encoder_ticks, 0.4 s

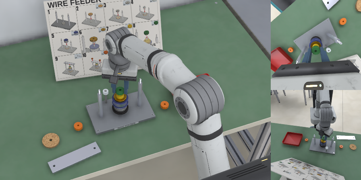R joints 3 21 90 0 69 -141, 599 -30 978, 0 0 -100, 66 75 0, 28. Torso joints 371. Camera -191 506 2099, 52 -39 -76, -59 -81 2
2083,2289,3071,2046,2830,439,28,371

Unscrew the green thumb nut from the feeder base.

2084,2288,3068,2047,2834,148,18,371
